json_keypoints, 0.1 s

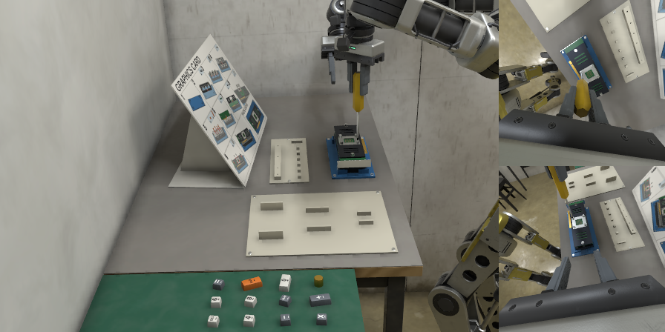R 477 41 154, -37 60 -71, 85 53 0, 44. L 359 196 197, 0 -1 -100, 98 -21 1, 22. Base. Camera -238 1463 722, 53 -71 -46, -82 -57 -7
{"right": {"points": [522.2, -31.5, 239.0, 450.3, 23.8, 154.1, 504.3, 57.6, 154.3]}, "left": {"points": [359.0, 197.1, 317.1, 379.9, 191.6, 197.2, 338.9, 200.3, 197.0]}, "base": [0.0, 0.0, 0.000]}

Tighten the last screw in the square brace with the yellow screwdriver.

{"right": {"points": [522.4, -31.3, 238.7, 450.5, 23.9, 153.9, 504.5, 57.8, 154.1]}, "left": {"points": [359.2, 198.1, 312.1, 369.6, 194.8, 192.1, 349.6, 199.1, 192.0]}}
